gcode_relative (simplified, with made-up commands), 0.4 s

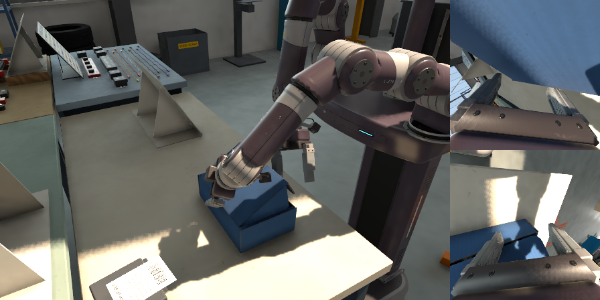R 385 60 912, 21 50 -84, -26 86 45, 93. L 571 -27 902, -4 -72 -69, 53 57 -63, 94. Base. Camera 834 581 1404, -37 -77 -52, -89 45 -3

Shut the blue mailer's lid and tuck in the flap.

T1 G91 G1 X33.2 Y-11.9 Z27.7 A0.0 B0.0 C0.0 S94.0
T2 G91 G1 X0.0 Y0.6 Z0.2 A-0.4 B0.2 C0.3 S94.0
